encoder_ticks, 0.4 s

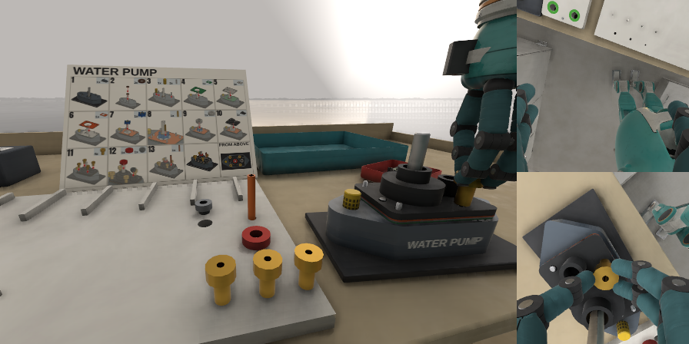R joints 45 116 -36 135 108 -74 -89, 283 -372 112, -1 0 -100, -63 78 1, 16, tips 0 -16 144, 12 16 146, -12 17 145. L joints 138 85 -83 101 -51 114 -37, 344 275 398, 0 0 -100, 0 -100 0, 126, tips 0 75 145, 12 -74 147, -12 -74 147. Torso joints 473. Base. Head -29 18. Camera 190 -45 188, 83 -45 -31, -48 -88 0
2564,3370,1639,3585,3277,1211,1037,16,0,-16,144,12,16,146,-12,17,145,3618,3010,1109,3193,1469,3350,1629,126,0,75,145,12,-74,147,-12,-74,147,473,0,0,2048,1723,2256

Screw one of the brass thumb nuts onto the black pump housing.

2564,3376,1635,3591,3276,1219,1662,0,0,-2,138,12,6,142,-12,7,142,3615,3011,1108,3193,1468,3348,1627,126,0,75,145,12,-74,147,-12,-74,147,473,0,0,2048,1725,2255
